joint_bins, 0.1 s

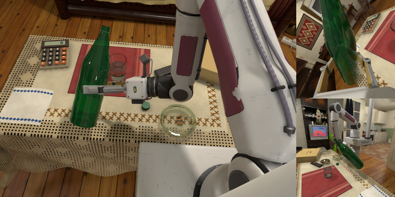R joints -15 64 129 -66 -80 31, 362 354 168, 9 96 -26, 70 -25 -67, 80. Camera -49 209 743, 55 -4 -83, 3 -100 7

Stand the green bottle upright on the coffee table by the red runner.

130 125 129 125 132 119 131
